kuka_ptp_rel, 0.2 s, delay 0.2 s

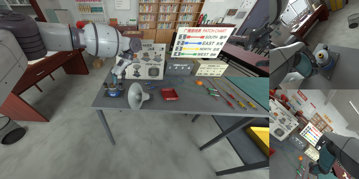R joints 83 75 -16 130 59 -81 33, 661 -396 1143, 40 -13 -91, 91 12 39, 40, tips 22 17 145, 22 99 147, 9 54 93. L joints 138 29 -112 84 118 -111 -159, 725 178 897, 0 -2 -100, 86 -51 0, 21, tips 21 -37 153, 29 -78 155, 6 -78 154. Torso joints 315. Base. Camera 251 10 1273, 74 11 -66, 14 -99 0

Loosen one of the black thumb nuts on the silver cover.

R: PTP_REL {A1 -0.34, A2 0.33, A3 0.23, A4 0.01, A5 0.17, A6 0.35, A7 0.04}
R: GRIP(39.9)
L: PTP_REL {A1 0.03, A2 -0.06, A3 0.01, A4 0.04, A5 0.02, A6 -0.02, A7 0.11}
L: GRIP(0.0)
L: SET_thumb({thumb_x 2.0, thumb_y -22.3, thumb_z -7.1})
L: SET_index({index_x -0.6, index_y 13.5, index_z -5.0})
L: SET_middle({middle_x 0.0, middle_y 6.0, middle_z -2.9})
